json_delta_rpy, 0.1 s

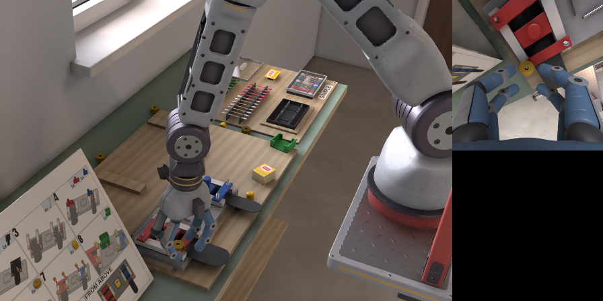R 632 208 80, 0 0 -100, -50 -87 0, 34, tips 18 -25 146, 18 25 147, -18 23 146, -18 -23 146. Camera 245 1003 899, 30 -77 -56, -91 -40 6

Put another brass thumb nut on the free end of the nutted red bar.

{"arm": {"position": {"x": 1.5, "y": -13.7, "z": 4.8}, "rotation": {"roll": 0.4, "pitch": 0.7, "yaw": 3.3}, "grip": 0.26}}
